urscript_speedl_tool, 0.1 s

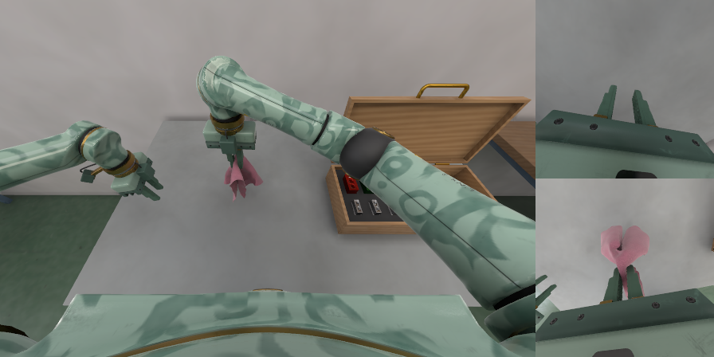R -84 372 317, 0 100 -3, 100 0 -4, 10. L -344 473 287, 12 99 2, -10 -1 99, 29. Base. Head 0 54. Camera 592, 0 81 58, 100 0 0

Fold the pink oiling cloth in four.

speedl(in_tool([0.012, 0.044, -0.081, 0.00, -0.24, 0.28]), a=5) # right
rq_move(243) # right
speedl(in_tool([-0.066, -0.013, -0.038, -0.01, -0.63, -0.08]), a=5) # left
rq_move(188) # left
set_base([0.000, 0.000, 0.00])
set_head([0.00, 0.00])
